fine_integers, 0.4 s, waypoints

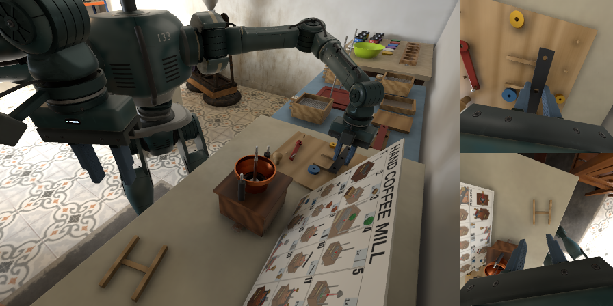R 496 -118 273, 0 -1 -100, -50 -86 1, 40. L 450 474 57, 0 0 -100, 91 41 -1, 23. Base. Camera 804 -62 512, -72 32 -62, 42 91 -2
49609,-11806,27300,30261,-8166,-19,3956,45042,47416,5730,-17032,-26367,76,2349,0,0,0

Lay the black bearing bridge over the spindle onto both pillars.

49613,-11814,27293,30264,-8165,-19,3956,46463,36137,17178,-16414,-26749,43,201,2,-5,0
